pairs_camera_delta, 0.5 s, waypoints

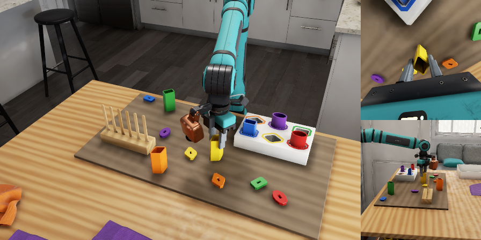R 117 67 1087, 3 81 59, 55 47 -68, 35. Camera 1652, -4 -81 -59

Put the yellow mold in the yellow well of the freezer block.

position x=+8 y=-19 z=-17 rotation rx=+0.3 ry=+2.2 rz=+1.6 grip=-10
